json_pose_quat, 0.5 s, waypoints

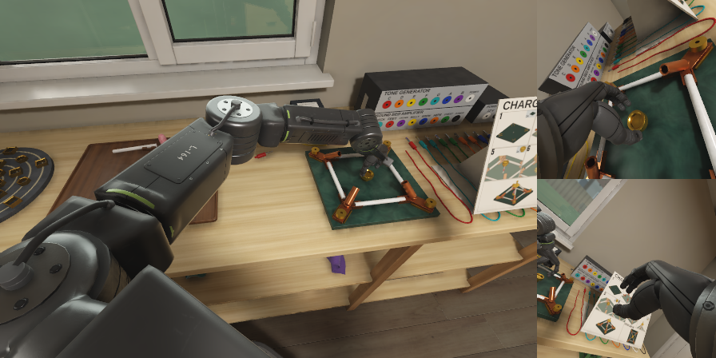R 511 -290 291, 58 27 -76, 69 32 64, 28, tips 13 19 105, 20 59 105, 5 60 105, -8 34 55, -18 33 50. L 681 45 63, 1 0 -100, -94 34 -1, 45, tips 13 -11 105, 20 -68 105, 6 -69 106, -8 -34 55, -18 -33 48. Base. Head 32 48. Camera 121 40 550, 57 36 -74, 53 -85 0
{"right": {"position": [0.511, -0.290, 0.291], "rotation": [0.183, 0.506, 0.791, 0.290], "gripper": 0.028, "thumb": [0.013, 0.019, 0.105], "index": [0.020, 0.059, 0.105], "middle": [0.005, 0.060, 0.105], "ring": [-0.008, 0.034, 0.055], "little": [-0.018, 0.033, 0.050]}, "left": {"position": [0.681, 0.045, 0.063], "rotation": [0.004, -0.574, 0.819, -0.003], "gripper": 0.045, "thumb": [0.013, -0.011, 0.105], "index": [0.020, -0.068, 0.105], "middle": [0.006, -0.069, 0.106], "ring": [-0.008, -0.034, 0.055], "little": [-0.018, -0.033, 0.048]}, "base": [0.000, 0.000, 0.000], "head": [0.560, 0.837]}

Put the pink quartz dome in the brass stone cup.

{"right": {"position": [0.511, -0.289, 0.291], "rotation": [0.184, 0.506, 0.791, 0.290]}, "left": {"position": [0.627, 0.224, 0.105], "rotation": [0.001, -0.731, 0.683, 0.001], "gripper": 0.034, "thumb": [0.013, -0.015, 0.104], "index": [0.020, -0.063, 0.105], "middle": [0.006, -0.063, 0.105], "ring": [-0.008, -0.034, 0.056], "little": [-0.018, -0.033, 0.049]}}
